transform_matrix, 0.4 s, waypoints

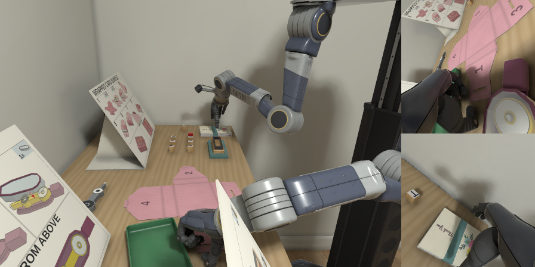R 224 -564 52, 0 0 -100, -28 -96 0, 96, tips 15 -20 119, 21 114 120, 4 114 120, -13 115 117, -28 112 97. L 548 97 -1, 27 -5 -96, -23 97 -12, 13, tips 17 -27 107, 18 -67 108, 6 -44 75, -10 -40 66, -22 -39 59. Base. Camera 702 508 430, -33 -88 -35, -94 35 2
right matrix: 0.960 -0.280 0.004 0.224 -0.280 -0.960 -0.002 -0.564 0.005 0.001 -1.000 0.052; gripper: 0.096; thumb: 0.015 -0.020 0.119; index: 0.021 0.114 0.120; middle: 0.004 0.114 0.120; ring: -0.013 0.115 0.117; little: -0.028 0.112 0.097
left matrix: -0.937 -0.229 0.265 0.548 -0.251 0.967 -0.052 0.097 -0.245 -0.115 -0.963 -0.001; gripper: 0.013; thumb: 0.017 -0.027 0.107; index: 0.018 -0.067 0.108; middle: 0.006 -0.044 0.075; ring: -0.010 -0.040 0.066; little: -0.022 -0.039 0.059
base: 0.000 0.000 0.000

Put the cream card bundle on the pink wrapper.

right matrix: 0.963 -0.271 0.006 0.224 -0.271 -0.963 -0.003 -0.564 0.007 0.001 -1.000 0.020; index: 0.021 0.114 0.119; middle: 0.004 0.115 0.121
left matrix: -0.935 -0.239 0.261 0.548 -0.262 0.963 -0.055 0.097 -0.239 -0.120 -0.964 -0.003; gripper: 0.017; thumb: 0.017 -0.023 0.109; index: 0.017 -0.067 0.108; ring: -0.010 -0.040 0.067; little: -0.022 -0.039 0.060
